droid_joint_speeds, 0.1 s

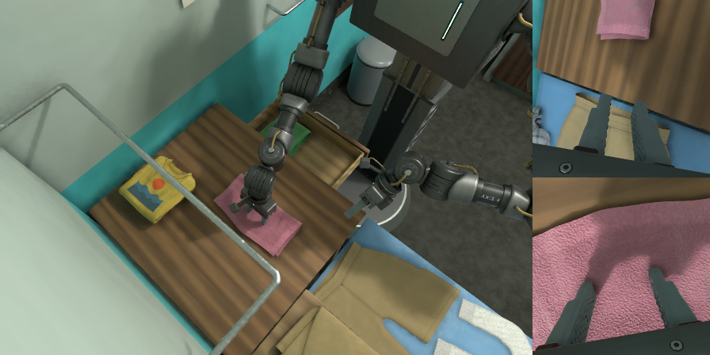R joints 34 -10 -18 43 1 -71 18, 611 -79 785, 14 1 -99, 4 -100 0, 55. L joints 28 42 -75 122 -2 -65 -8, 450 149 919, 63 -23 -74, -77 -2 -64, 22. Torso joints 886. Base. Camera 881 259 1882, -32 -33 -89, -70 71 -2

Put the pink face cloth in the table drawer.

[0.03, -0.01, 0.01, -0.09, 0.00, 0.06, 0.00, 0.50, 0.00, 0.00, 0.00, 0.00, -0.01, 0.00, 0.01, 0.80, 0.000, 0.000, 0.000, 0.00]
